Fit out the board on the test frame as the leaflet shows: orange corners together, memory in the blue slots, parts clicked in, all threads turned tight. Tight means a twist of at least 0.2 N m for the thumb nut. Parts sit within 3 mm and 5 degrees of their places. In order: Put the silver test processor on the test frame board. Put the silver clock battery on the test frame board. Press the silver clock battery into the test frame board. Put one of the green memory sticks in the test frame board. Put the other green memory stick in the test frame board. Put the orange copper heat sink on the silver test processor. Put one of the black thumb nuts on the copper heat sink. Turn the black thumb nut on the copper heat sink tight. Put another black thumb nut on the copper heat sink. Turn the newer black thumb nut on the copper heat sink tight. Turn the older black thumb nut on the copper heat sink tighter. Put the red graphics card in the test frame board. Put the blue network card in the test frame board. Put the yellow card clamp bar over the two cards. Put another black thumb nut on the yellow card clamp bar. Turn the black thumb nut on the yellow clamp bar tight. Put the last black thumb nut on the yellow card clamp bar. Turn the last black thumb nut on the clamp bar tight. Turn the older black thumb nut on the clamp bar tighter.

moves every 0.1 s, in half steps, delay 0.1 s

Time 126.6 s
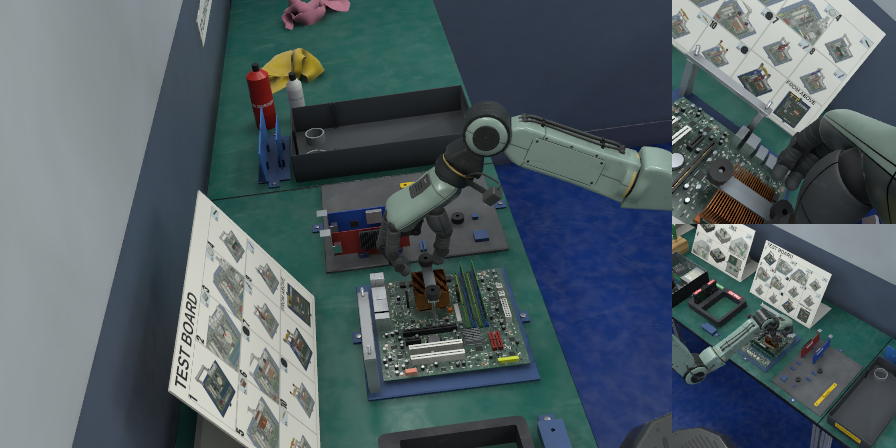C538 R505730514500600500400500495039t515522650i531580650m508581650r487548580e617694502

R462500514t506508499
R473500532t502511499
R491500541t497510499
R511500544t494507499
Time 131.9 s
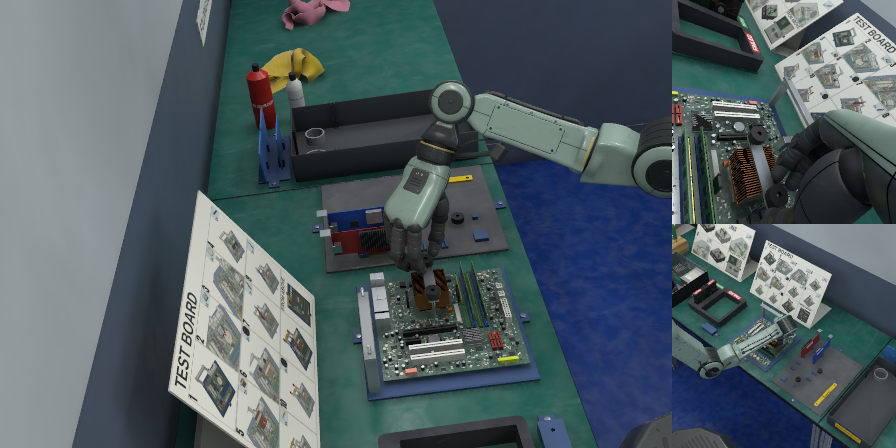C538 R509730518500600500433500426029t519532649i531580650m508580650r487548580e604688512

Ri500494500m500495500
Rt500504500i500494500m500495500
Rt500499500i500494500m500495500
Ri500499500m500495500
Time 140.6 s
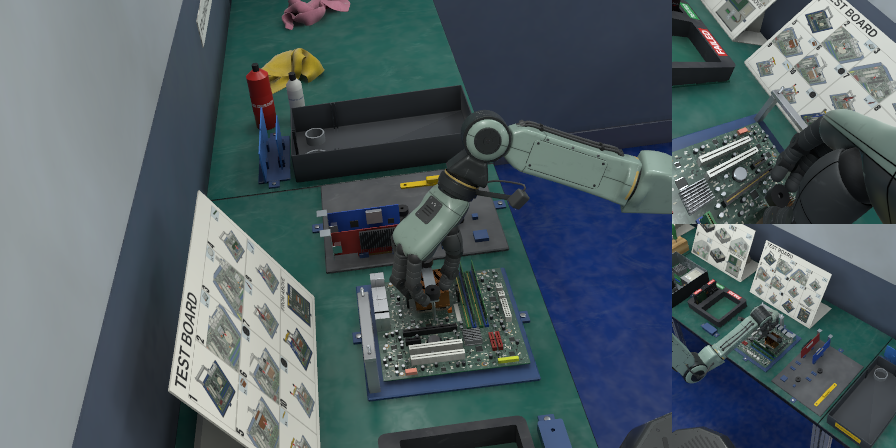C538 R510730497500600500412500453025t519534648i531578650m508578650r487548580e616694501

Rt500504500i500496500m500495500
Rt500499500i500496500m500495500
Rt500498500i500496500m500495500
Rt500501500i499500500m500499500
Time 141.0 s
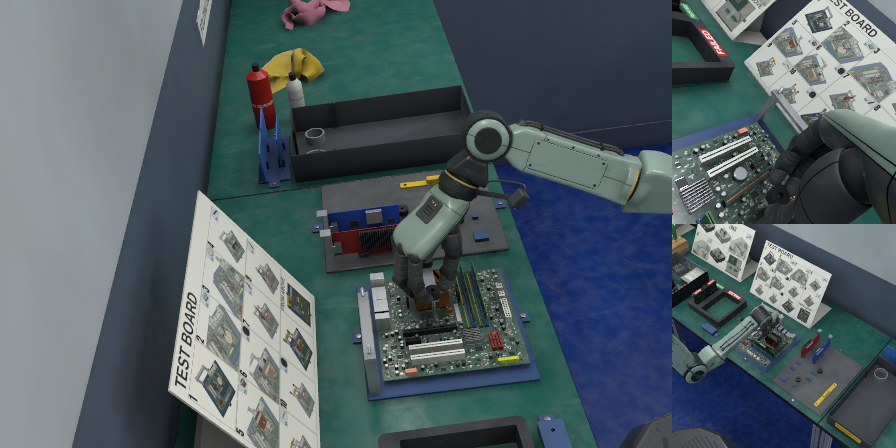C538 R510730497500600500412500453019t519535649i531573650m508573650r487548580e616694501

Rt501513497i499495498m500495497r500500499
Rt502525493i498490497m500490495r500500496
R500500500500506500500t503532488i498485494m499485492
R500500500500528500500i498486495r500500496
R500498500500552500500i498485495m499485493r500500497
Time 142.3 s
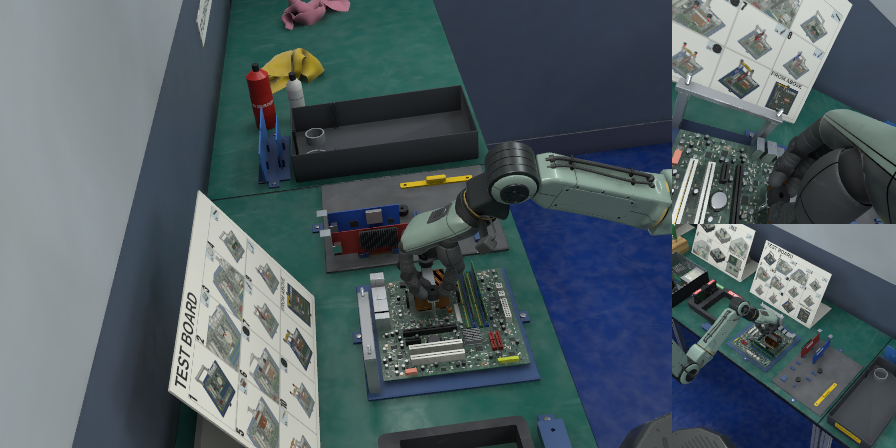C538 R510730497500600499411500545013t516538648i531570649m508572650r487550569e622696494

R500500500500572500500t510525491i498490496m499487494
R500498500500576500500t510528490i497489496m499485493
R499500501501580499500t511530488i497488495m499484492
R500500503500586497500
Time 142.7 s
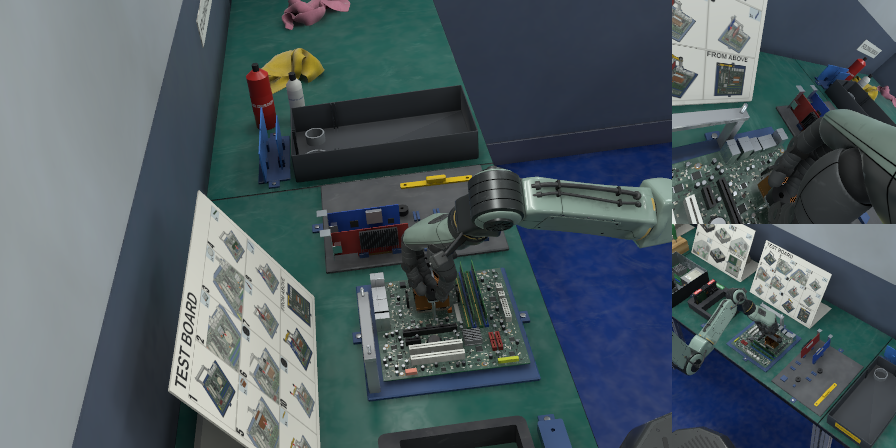C538 R510730497499600499447500585013t516539648i531570649m508572650r487552568e613693490

R501498501500576497500
R501498501500544497500t511530489
hold
hold
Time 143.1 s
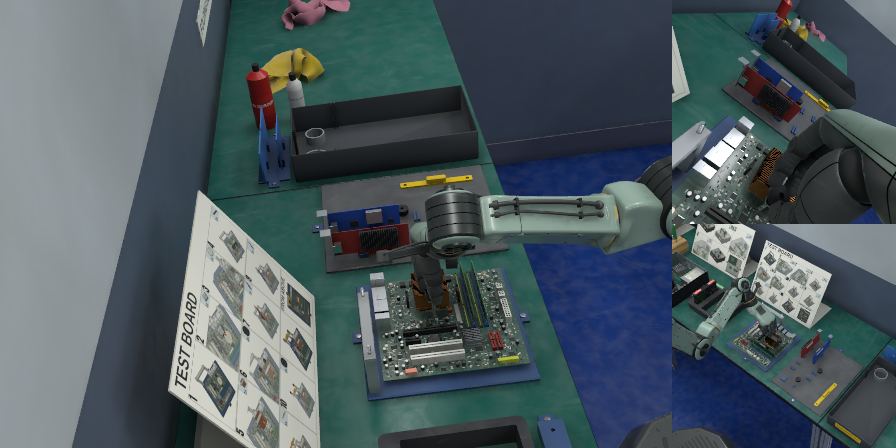C538 R510730497499600500494500600013t516539648i531569649m509572649r487552568e599687486

R501498501t511527491i498489496m498485493
Rt505513496i499495498m499493497
Rt499500500i499500500m501500500
Rt500499500i499501500m501501500
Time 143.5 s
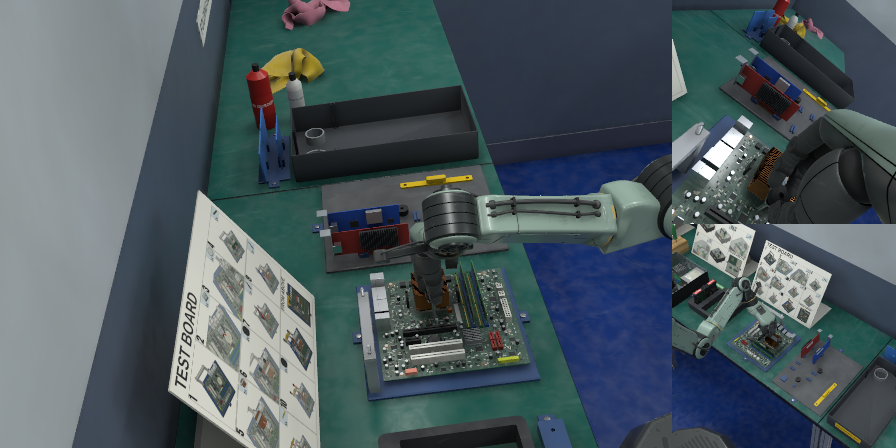C538 R510730497500600500495500600013t516538648i531570649m508572650r487552568e599687486

hold
Rt501500500i500501500m500501500
Rt501499500i500502500m500502500
Rt501496500i500506500m500506500r500499502
Rt503494500i500509500m500508500r500498506
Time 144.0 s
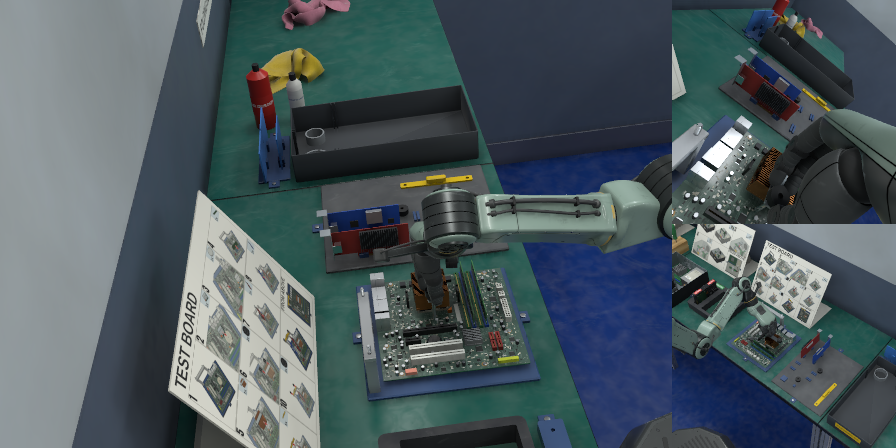C538 R510730497500600500495500600019t516535648i531573649m509575650r487552568e599687486

Rt503496500m500505500r500497508
Rt503499500i500503500r500498508
Rr500499506
hold
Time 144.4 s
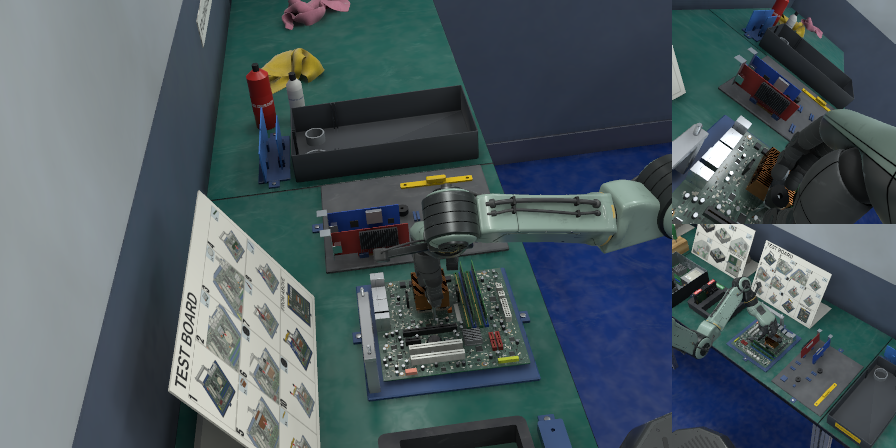C538 R510730497500600500495500600030t519531648i531580649m509581650r487549577e599687486

Ri500500501
Rr500500501
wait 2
R500500500500464500500
R500500500500428500500
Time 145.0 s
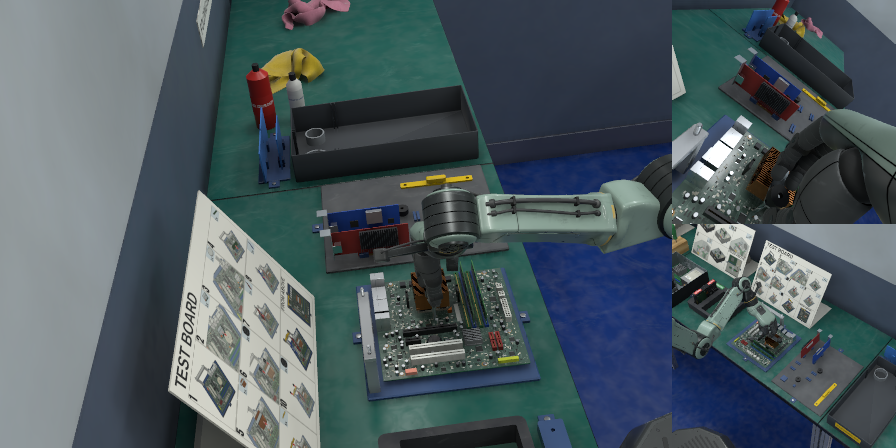C538 R510730497500600500495500600030t519532648i531580650m509581650r487549580e599687486

R501500501500416500500
R501498501499418501500
R500500500500422503500
R500500500500426503500
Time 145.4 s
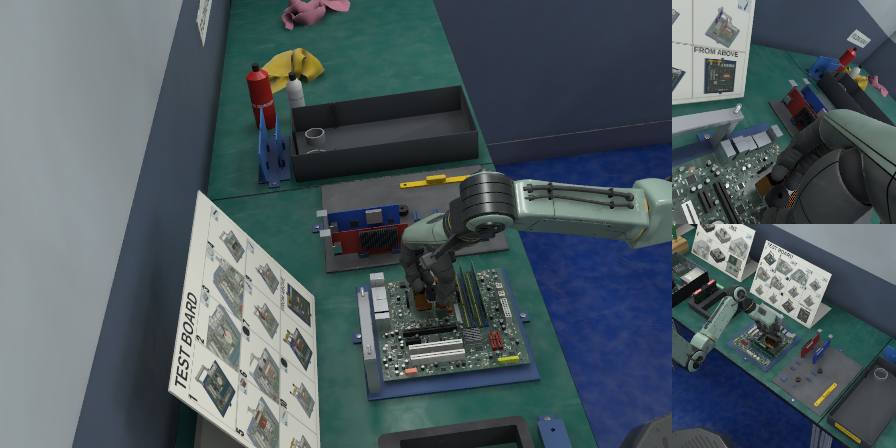C538 R510729498501600500441501581030t519532648i531580650m509581650r487549580e613693491

R500500500499430501500
R500500500499432501500
R500500500499434501500
R500500500499442501500
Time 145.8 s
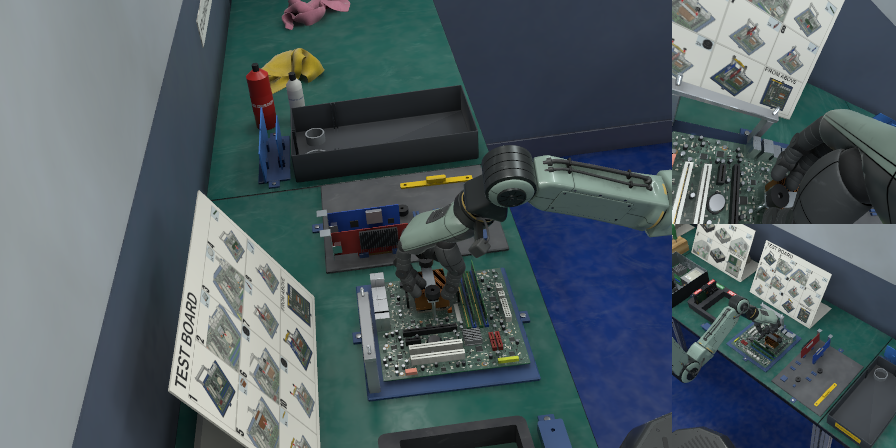C538 R510730497501600500408501539030t519532648i531580650m509581650r487549580e622696495

R500498500500468503500
R500498500499490501500
hold
hold
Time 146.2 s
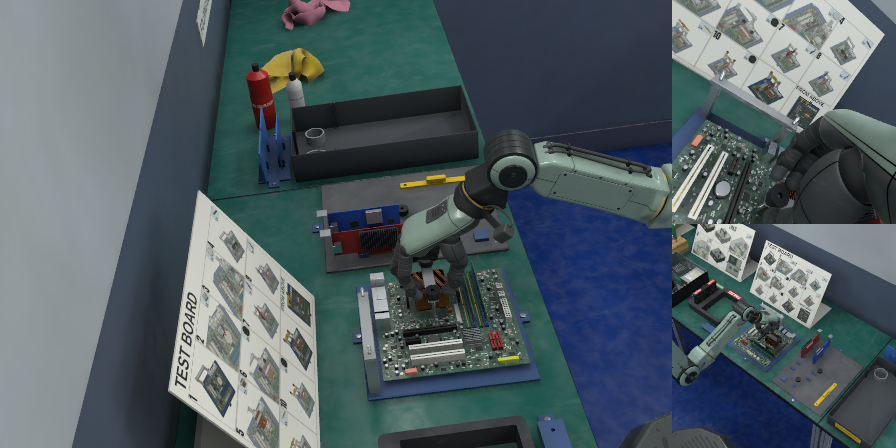C538 R510730497500600500401500513030t519532648i531580650m509581650r487549580e623696497

Rt500501501i500496500m500498500
Rt500504501i500494500m500495500
Rt500505500i500493500m500495500
Rt500506500i500493500m500495500
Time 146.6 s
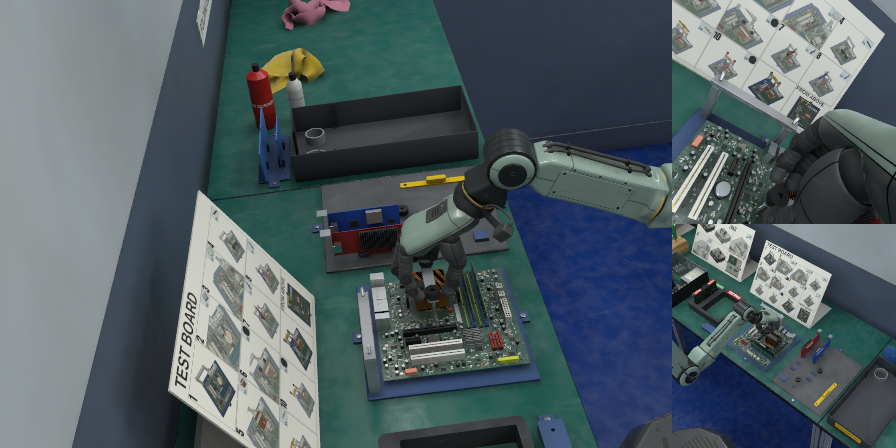C538 R510729497500600500401500513024t519534649i531576650m509578650r487549580e623696497

Rt500506500i500493500m500495500
Rt500501500i500498500m500495500
Ri499499499m500495500
Rt501510498i499493498m499497499
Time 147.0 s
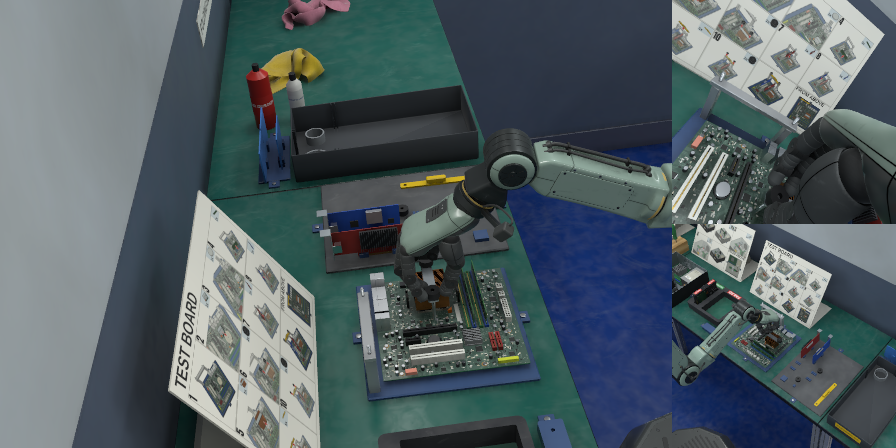C538 R510729497500600500401500513018t519535650i531573651m509573650r487549580e623696497

Rt502523493i498487496m499492496r500500497
Rt503527491i498485495m499490495r500500496
R500500500500506500500
R499500501500530500500i497486495r500500497
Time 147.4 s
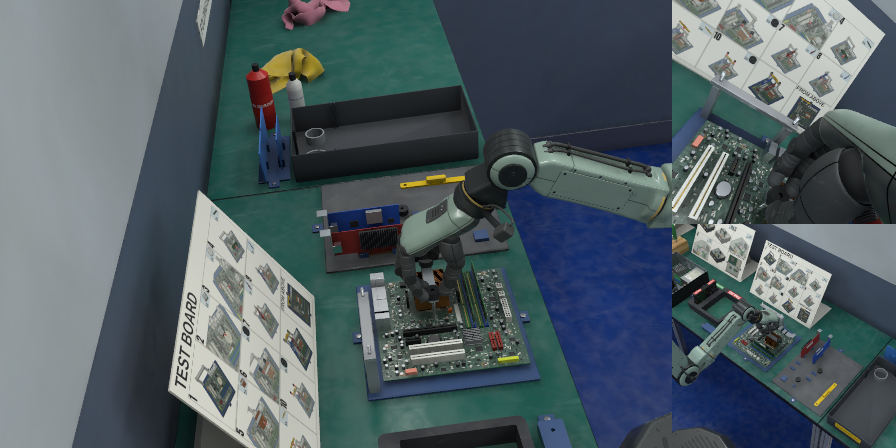C538 R510730497500600500401500513014t519538649i532571651m508572650r487549576e623696497

R499500501500552500500t504529489i496484494m499488494r500500497
R500500500501562499500t506532488i496483494m499486493r500500497
R499500501501566499500r500501497
R500500503501570499500t509525492i497488496m499487495r500501497
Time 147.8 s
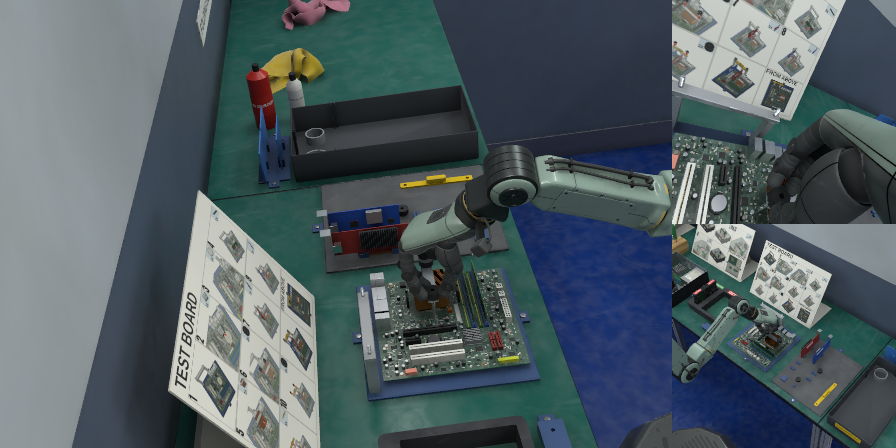C538 R510730497500600500413500550013t514538649i532569650m508573650r487549573e622696494

R500500503500570500500t511526491m499487494r500501497
R500500503503550500500t512528490i496488495m500486494r500501497
R502500504501522499500t513531489i496487495m500485493r500501497
Rt514533487i496486494m499484492r500501498
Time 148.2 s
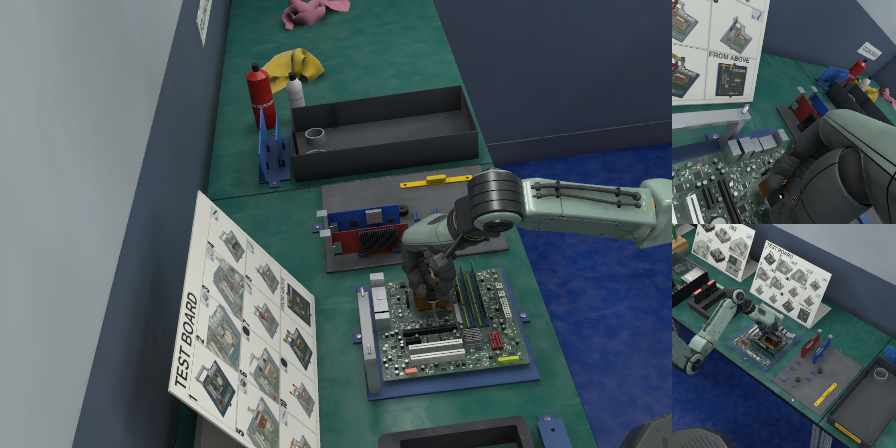C538 R510730497499600500441499581011t513539648i532567650m508573650r487550569e614693491

Rr500501499
R501500501500500500500
Rt515533487
hold
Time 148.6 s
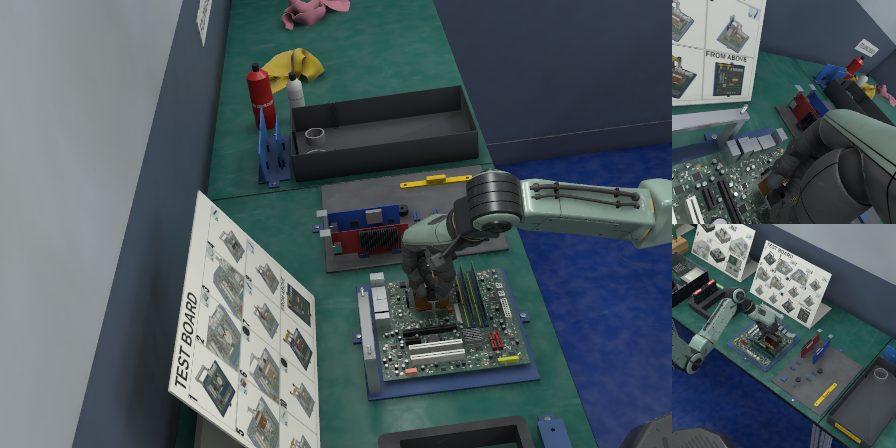C538 R510730497499600500442500581011t514540648i532567650m507572650r487551568e614693490

hold
hold
R500500500
hold
Rt515533487i496485494
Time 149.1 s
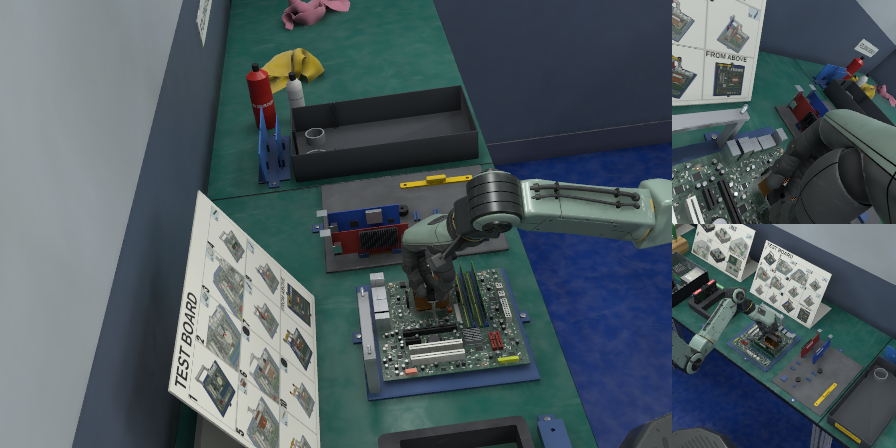C538 R510730497499600500442500581011t515540648i532567650m507572650r487551568e614693490

hold
Rt510520494i497491497m500490496
Rt501504499i499498499m500498499
Rt499500500i500501500m500501500
Rt499499500
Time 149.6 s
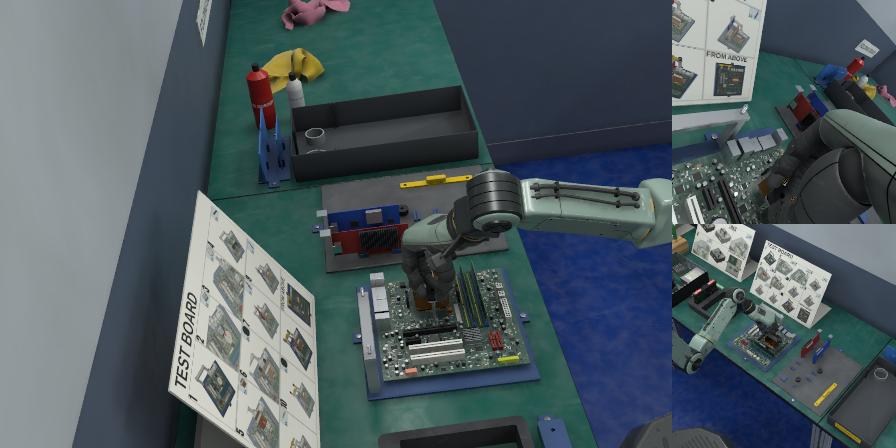C538 R510730497499600500442500581013t515539649i532568650m507573650r487551568e614693490

R501500501i500501500
Rt501500500i500501500m500501500
Rt501497499i500504499m500504499
Rt503493500i501512500m500508500r500498505
Rt504493500i500513499m501508500r500499506
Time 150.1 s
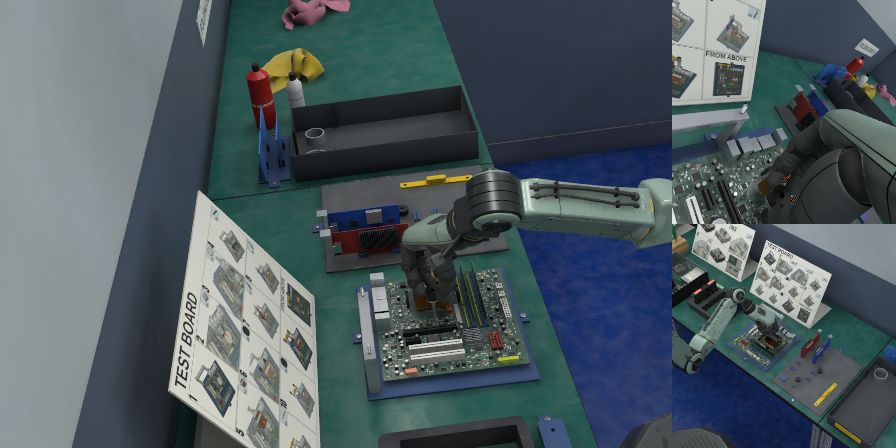C538 R510730497500600500442500581019t515536648i532571650m507576649r487551568e613693490

Rt503497500i498509500m501504500r500499506
Rt502500500i498501500m501499500r500499507
hold
Rr500499504
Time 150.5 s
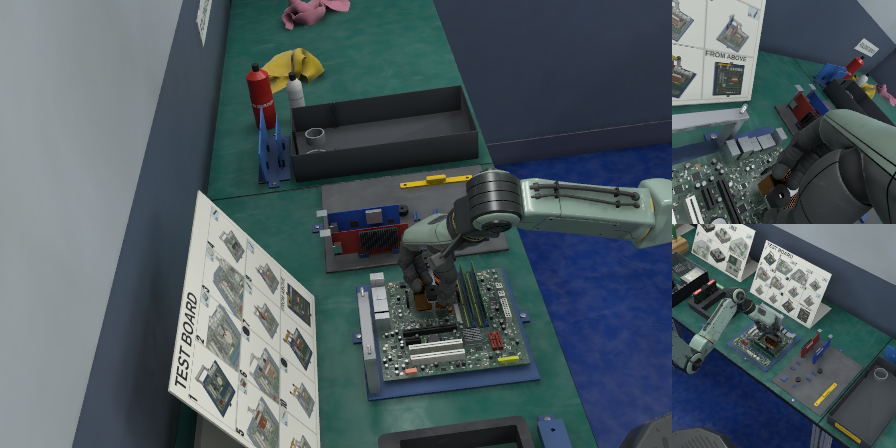C538 R510730497500600500442500581031t519531648i531582650m508581650r487549576e613693490

Rr500500502
hold
Rr500500501
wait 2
R500500503501470499500
R500500503501438499500
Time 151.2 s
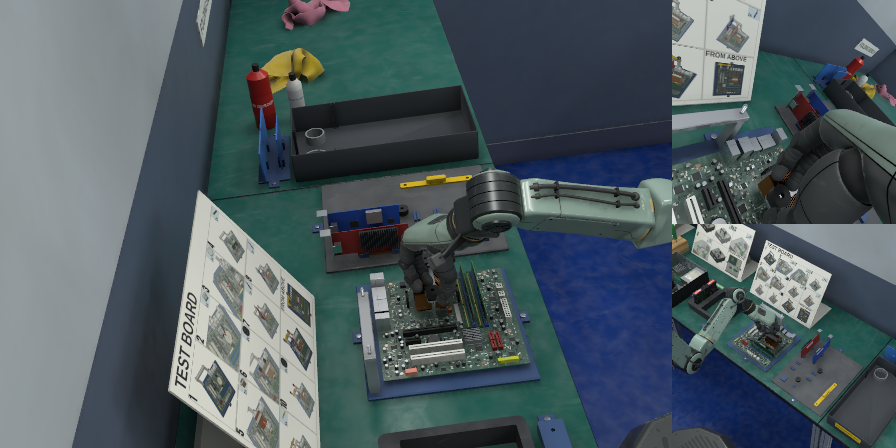C538 R510730497500600500439500580030t519531648i531580650m508580650r487549580e613693490

R503498503500430500500
R503498503499434501500
R501500501499436501500
R500500500499434501500
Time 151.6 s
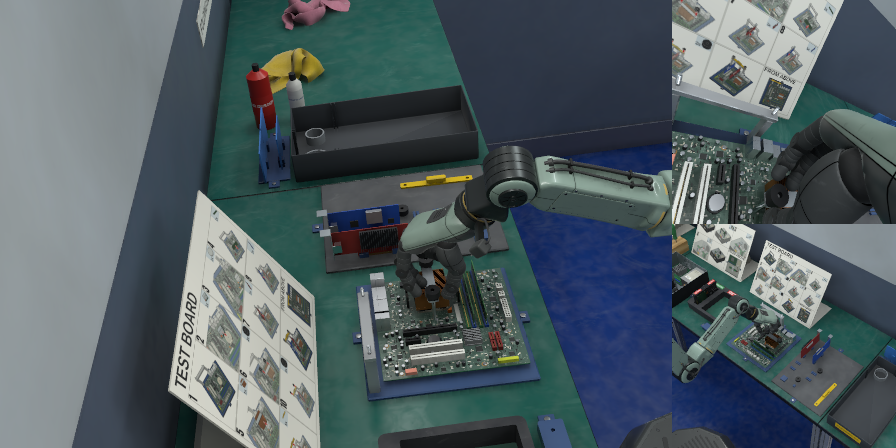C538 R510729498500600501408500540030t519531648i531580650m508580650r487549580e621695494

R500500500499434501500
R499498501499436501500
R499498501497436500500
R500500500497436500500
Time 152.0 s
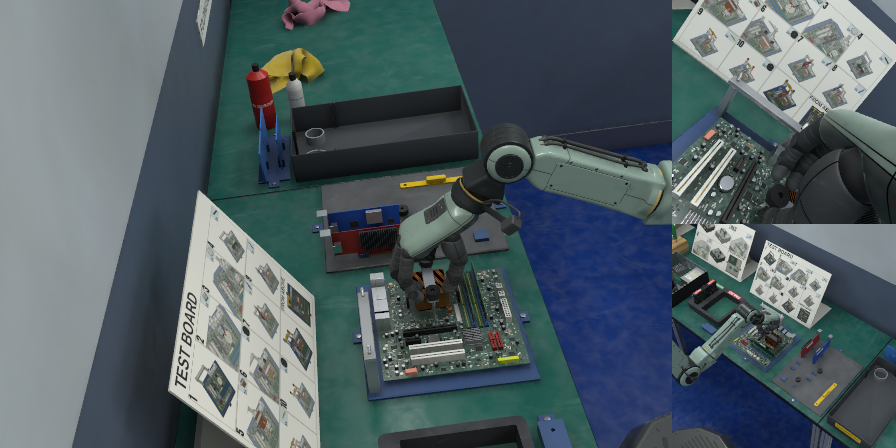C538 R510730498500600501400500491030t519531648i531580650m508580650r487549580e623696498

R500500500500442500500
R499498501500466500500
hold
hold
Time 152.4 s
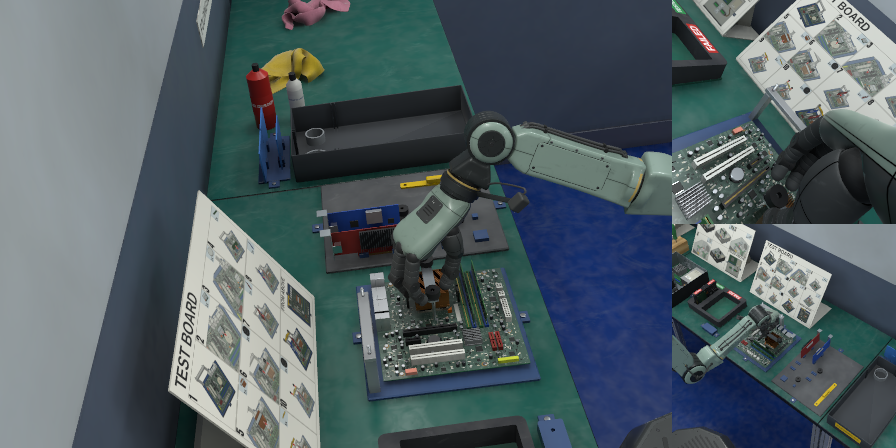C538 R510729498500600500409500459030t519531649i531580650m508580650r487549580e618695501

hold
hold
hold
R500502497
hold
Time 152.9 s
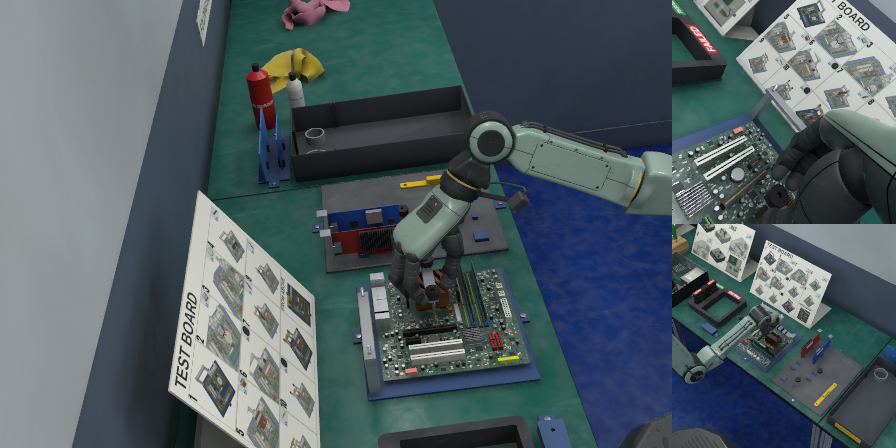C538 R510729498500600500409500459030t519531648i531580650m508580650r487549580e617694501

hold
hold
Rt501503500i500497500m500496500
Rt501505500i500495500m500495500
Rm500495500
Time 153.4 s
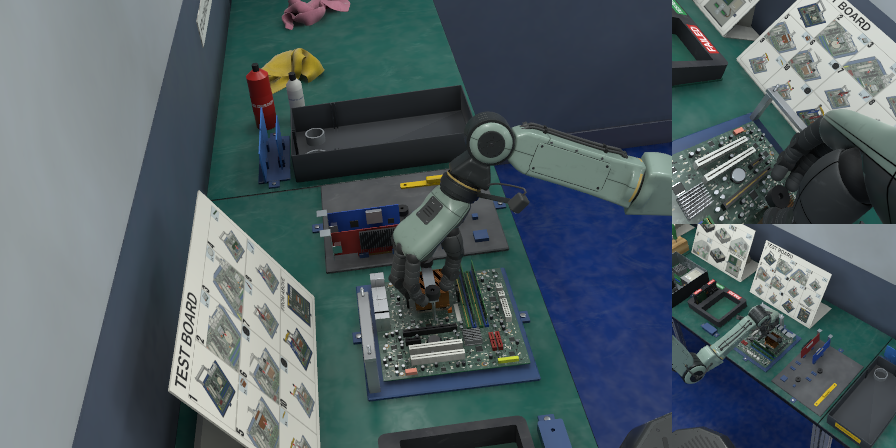C538 R510730497500600500409500459027t519533648i531579650m508578650r487549580e618694501

Rt500504500i500495500m500495500
Rt500499500i500495500m500495500
R500500500i500495500m500495500
Ri500495500m500499500
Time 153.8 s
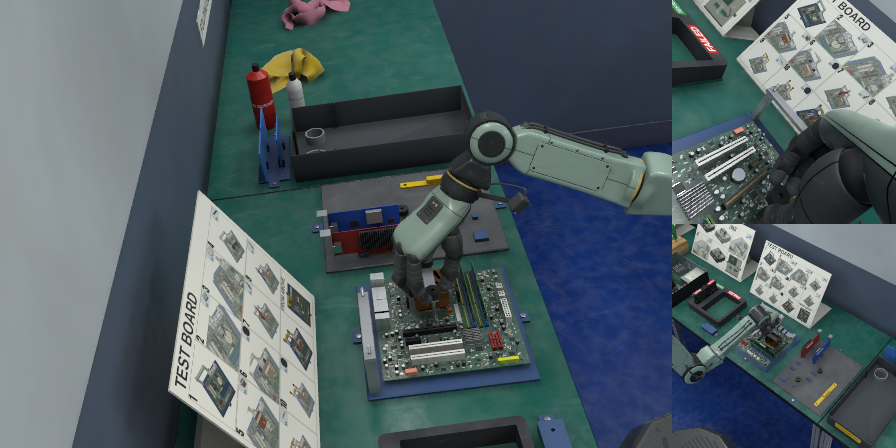C538 R510730497500600500409500459019t519535649i531573650m508573650r487549580e618694501

Rt501508498i499497499m500497498r500500499
Rt502521495i498492497m500492496r500500497
Rt503529491i498488495m500488494r500500496
R500500500500516500500t502522493i498490496m500490495
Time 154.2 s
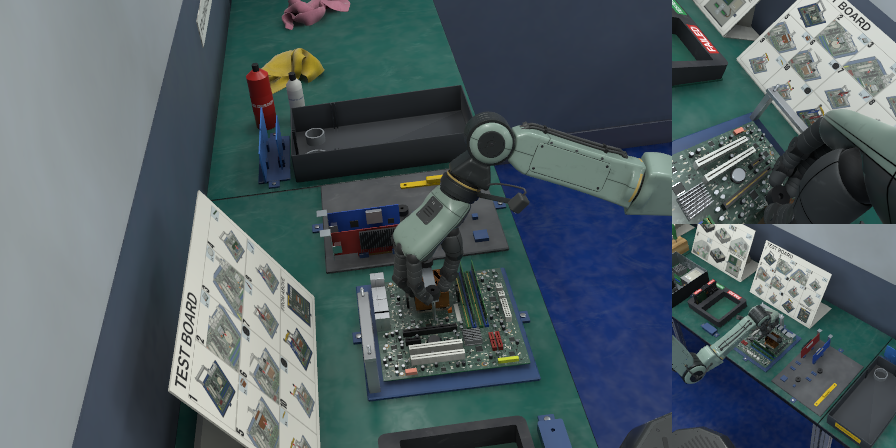C538 R510730497500600500409500459016t520537648i531571650m508571649r487549578e618694501

R500500500500542500500t502522493i498489496m499489495r500500497
R500498500500560500500i498489496m499488495r500500497
R500498500500564500500t504523492r500500497
R501500501501564501500t506524492m499486494r500501497
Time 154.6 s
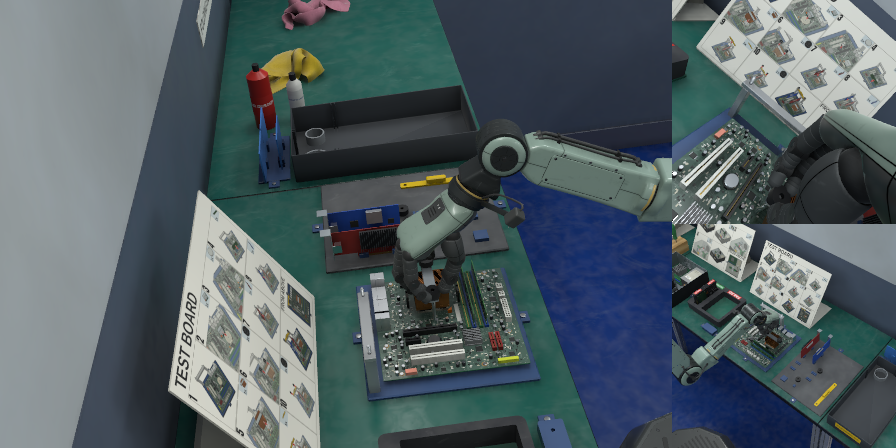C538 R510730497501600500400500491014t516537648i531569649m508573650r487549574e621696498

R500500503501564501500t508525492m498484493r500501497
R499498501501564501500t510527491i497490496m498483492r500501497
R499498501500564500500t511528490i497488496m499482492r500501497
R500498503500566500500t512528490r500501497
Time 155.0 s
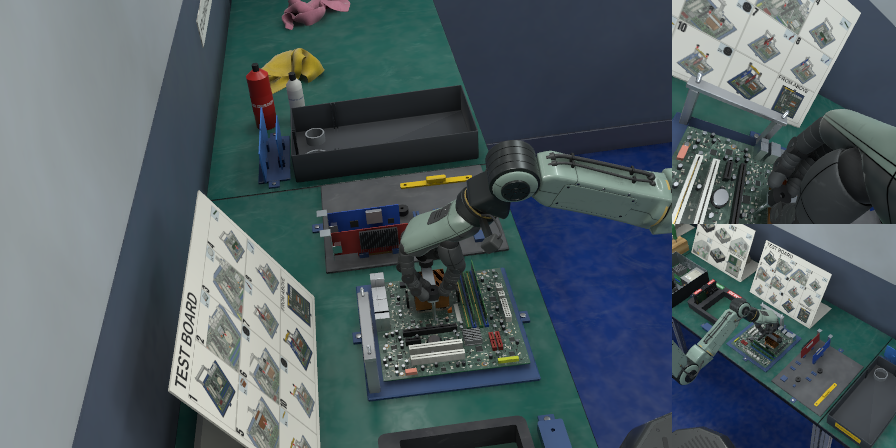C538 R510730497500600500408500538012t514540648i531569649m507572650r487550570e623696495

R500498503501568499500
R501498501501572499500t513528489i497489495r500501499
R501498501501576499500
R501498501500580500500
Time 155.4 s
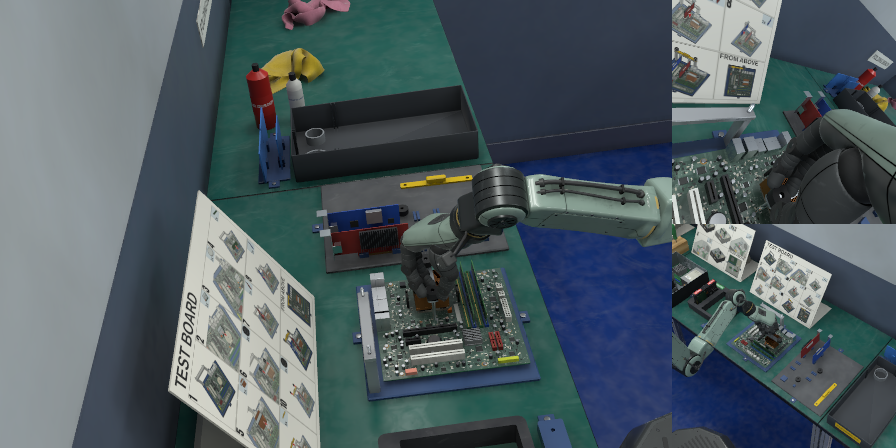C538 R510730497499600500440500580011t514540647i532568649m508572650r487551568e616694491

R501498501500584500500
R501498501500578497500t514528489i496488495m499482491
R501498501500546497500
Rt515528489
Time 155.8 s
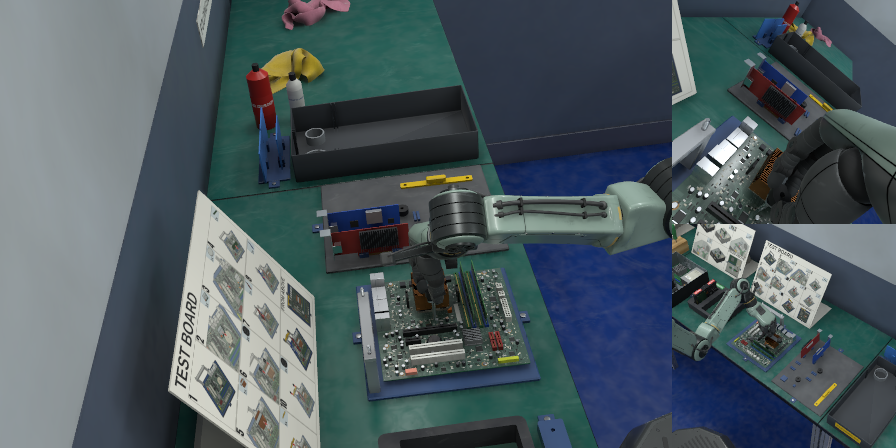C538 R510730497500600501492499600011t514540647i531568649m508573650r487551568e601688486

hold
R504498501500502500500t516528489m498481490
hold
hold
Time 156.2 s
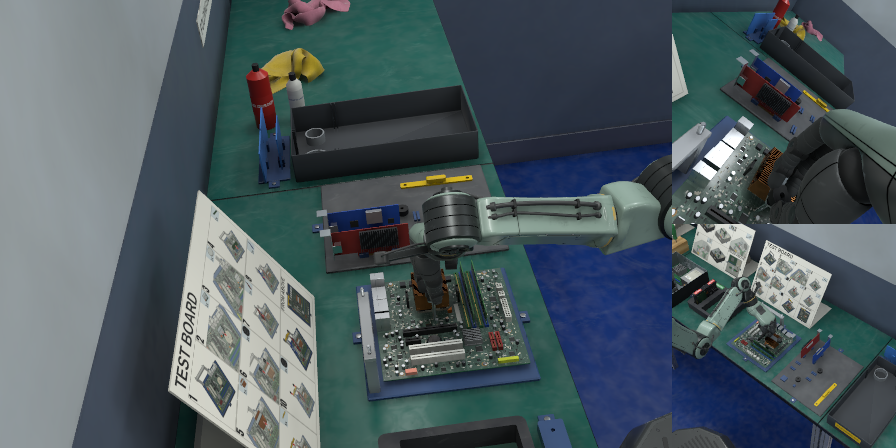C538 R510730497500600501494499600011t515540647i531568649m507572650r487551568e599687486

R501498501500500500500t516529489m501483492
hold
hold
Rm499482491
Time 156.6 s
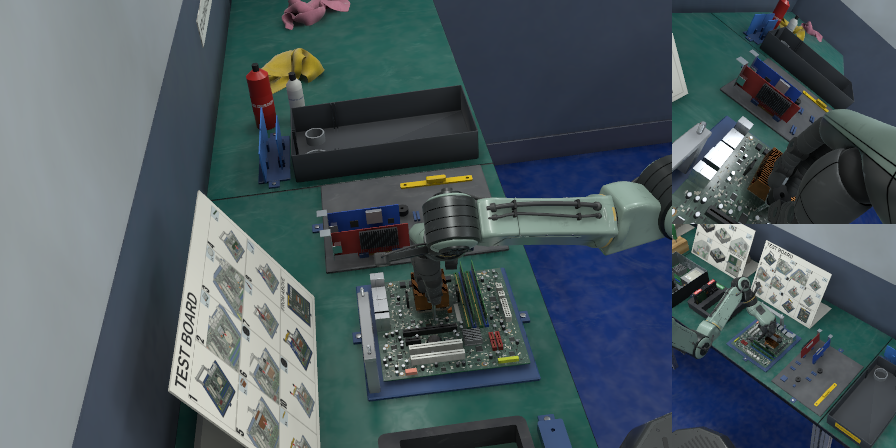C538 R510730497500600501494499600012t517539648i531569649m508572650r487551568e599687485

hold
R500500500500500500500
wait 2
Rt515529489
Rt511521493i498491497m500487494
Rt503506498i499497499m500496498
Rt499500500i500501500m500501500
Rt500499500
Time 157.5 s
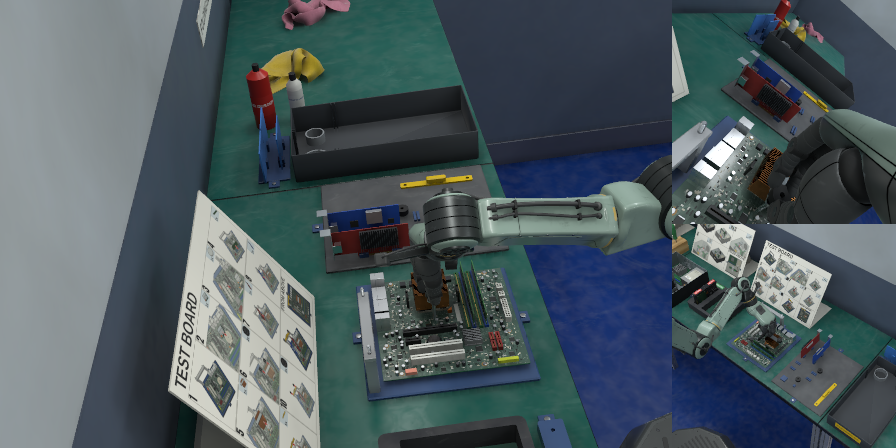C538 R510730497500600502493498600013t517539648i531569649m507572650r487551568e599687485

Ri500501500
Rt501500500i500501500m500501500
Rt501497500i500504500m500503500
Rt502494500i500509500m500507500r500499504
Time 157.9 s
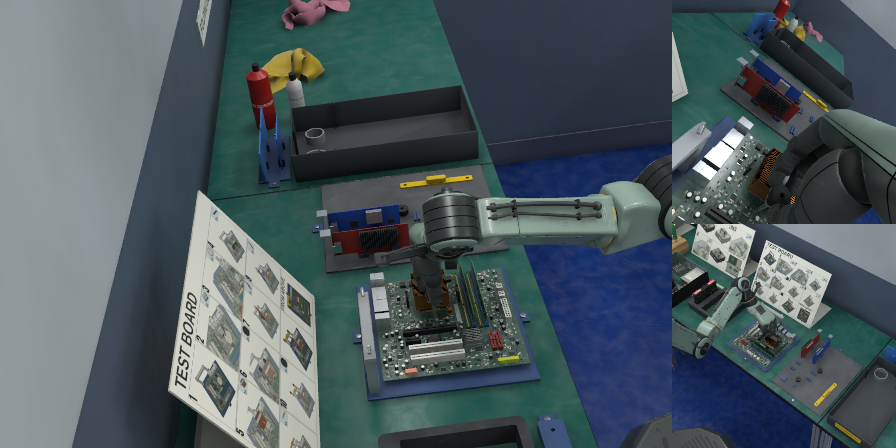C538 R510730497500600501494499600017t516537648i532571649m507574650r487551568e599687485

Rt503494500i500511500m501507499r500499506
Rt502497501i499507501m501504500r500499506
Ri499502501r500499506
Rt501501500m500499500r500499506
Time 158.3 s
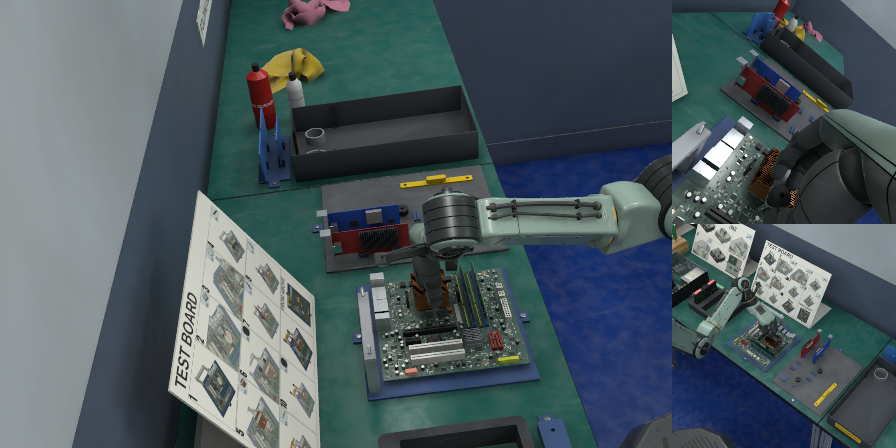C538 R510730497500600501494499600031t519531649i531581650m508581650r487550574e599687485

Ri500499500m500499500r500498505
Rr500499503
hold
R501494501
R502474504499502501500
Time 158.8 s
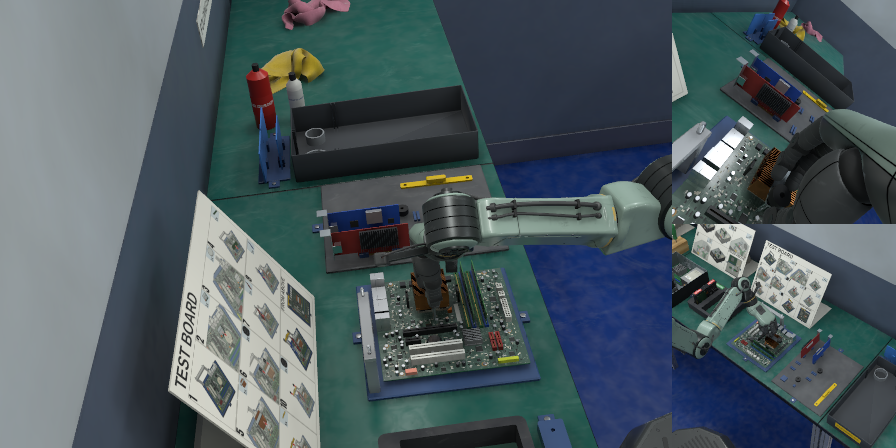C538 R510730497500600501494499600029t519532648i531580650m508580650r487548580e599687485

R498452511
R485438530499500504500
R470436552499500507500
R457452572502500510500
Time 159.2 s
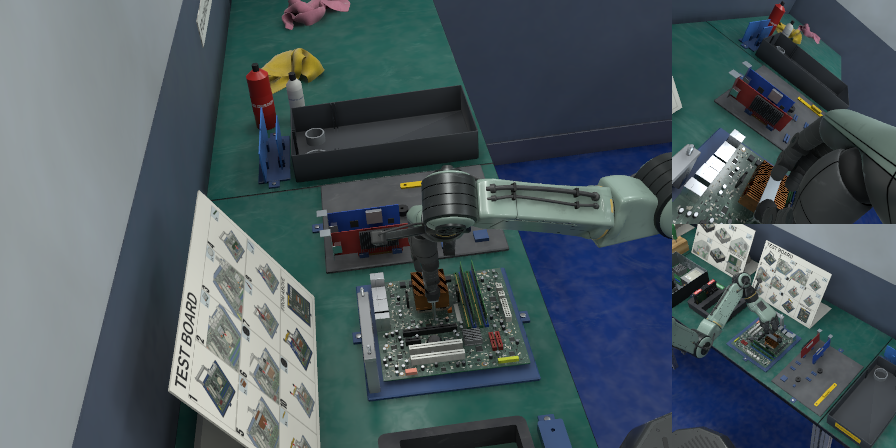C538 R508721500498600501495499600029t520532648i531580650m508580650r487548580e597686486

R450474585502500513500
R449488592502500516500
R448492594502500516500
R448498594502500516500
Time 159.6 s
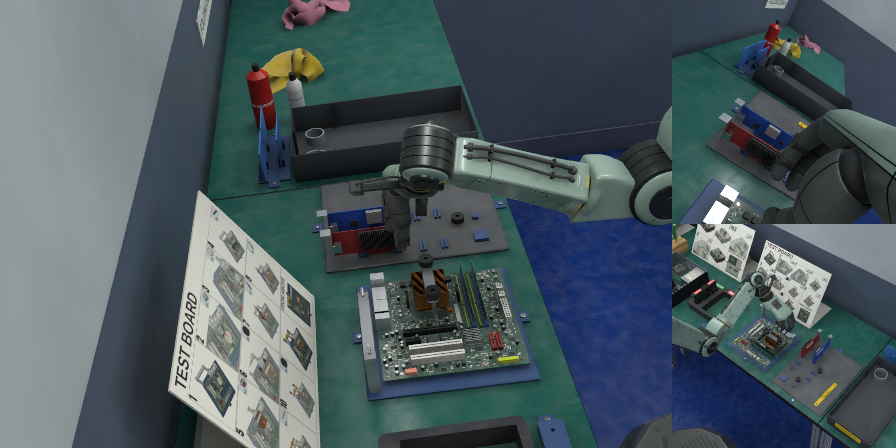C538 R498713518489599501495499600029t520532648i531580650m508580650r487548580e592684493

R448504591503500517500
R454522581503500514500
R462540566503500511500
R477546539503500508500
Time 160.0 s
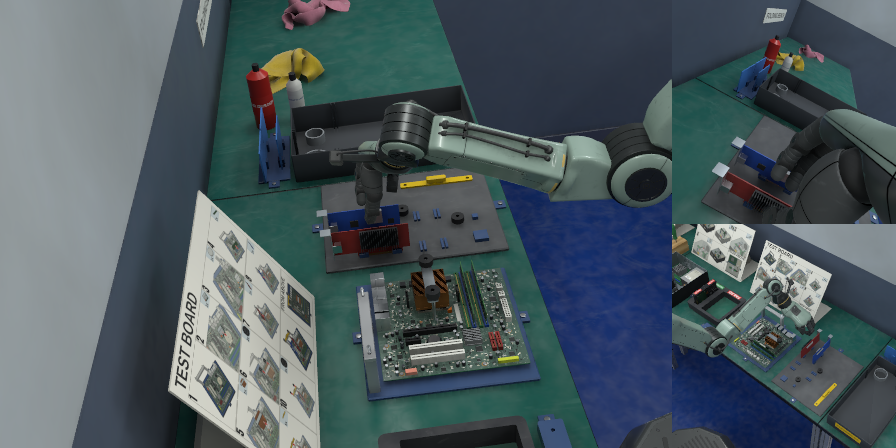C538 R486715538479598502495497600029t520532648i531580650m508580650r487548580e587681500

R491544516
R497528503
R500508500500500503500
R501500499
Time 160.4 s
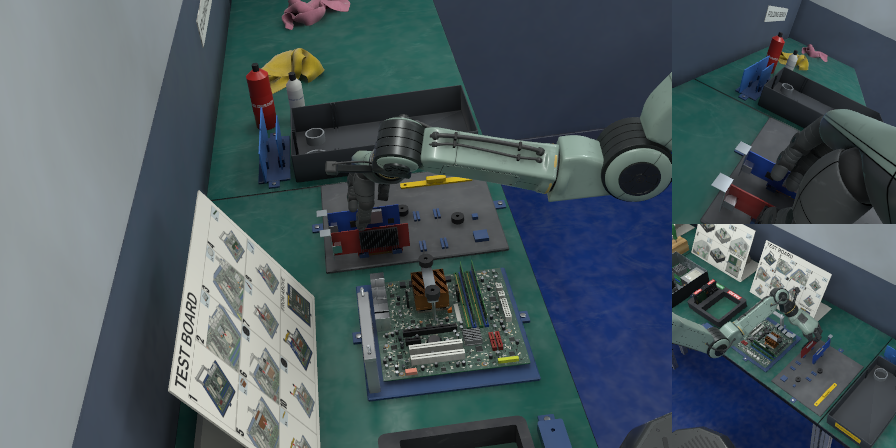C538 R483723544476597503495496600029t520532648i531580650m508580650r487548580e587681502

hold
R500506500i500499500
R500522503497500500500t500502500i500498500m500498500r500500499
R502536504493500499500t500506499i499496499m500496499r500500497
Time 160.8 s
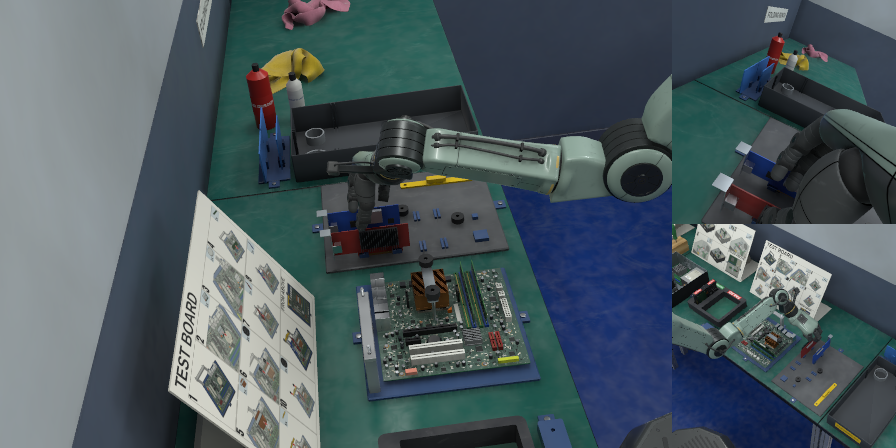C538 R483724543475597503495496600029t520532648i531580650m508580650r487548580e588681502

R502544504t500500501i500499500m500499500r500500501
R500542503497500500500i500501500m500501500r500500501
R499532501
R500520500t500499500
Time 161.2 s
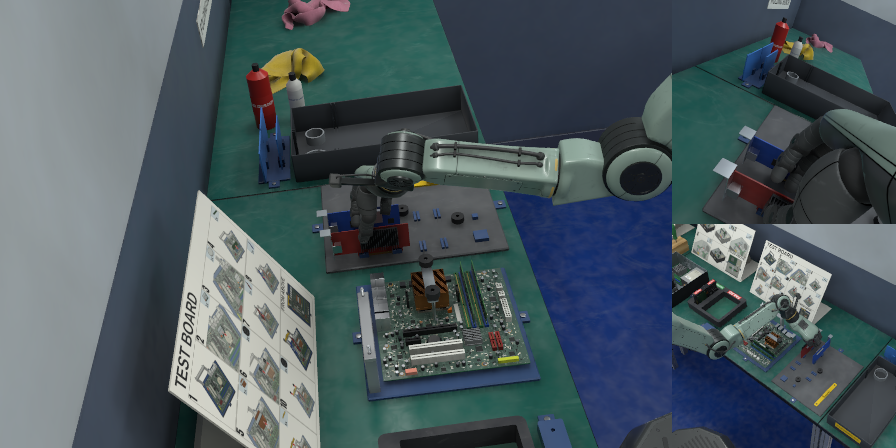C538 R483733544476597499495500600026t519533649i531578650m508578650r487548579e588681503

hold
hold
hold
R500500500
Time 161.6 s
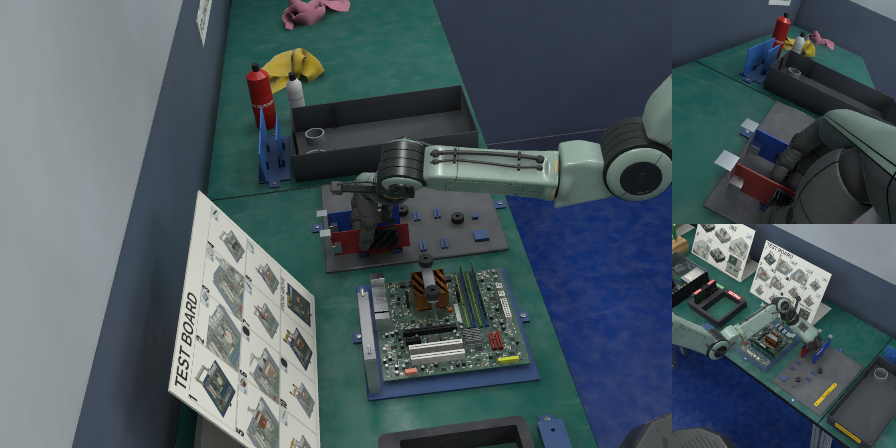C538 R483735544476597499495500600028t519532649i531579650m508579650r487548580e588681503

Rt500503500i500498500m500498500
Rt500506500i500495500m500495500
Ri500495500
Rt500505500i500495500m500495500
Rt500505500i500495500m500495500
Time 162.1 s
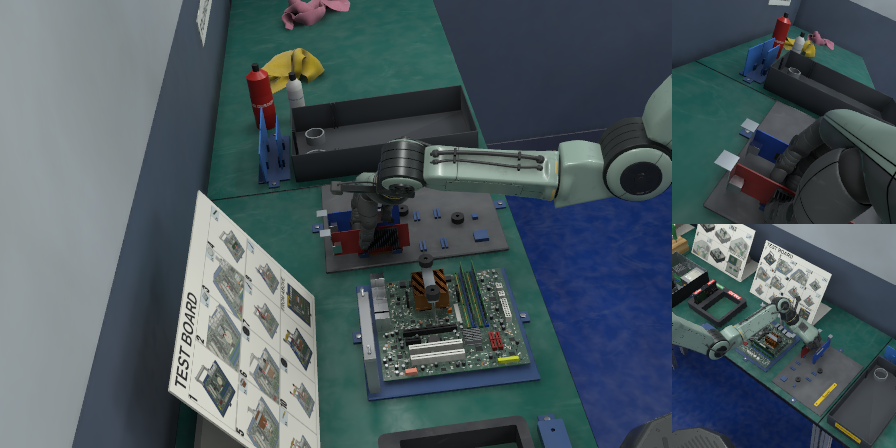C538 R483735544476597499495500600018t520538649i531575650m508575650r487548580e588681503

Rt500505500i500495500m500495500
Rt500502500i500494500m500495500
Ri500499500m500499500
Rt501511496i499495498m500496498r500500499
